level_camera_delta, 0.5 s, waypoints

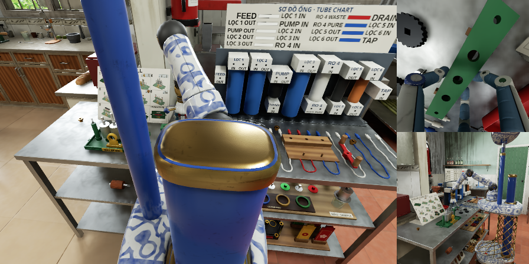R -75 618 891, 0 100 -3, 3 3 100, 42, tips 0 -37 147, 19 16 144, -19 16 144. Base. Camera 649, 0 59 80, 100 0 0

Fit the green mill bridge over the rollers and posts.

R500491500499499499484t500526492i485486491m515486491 B500500500
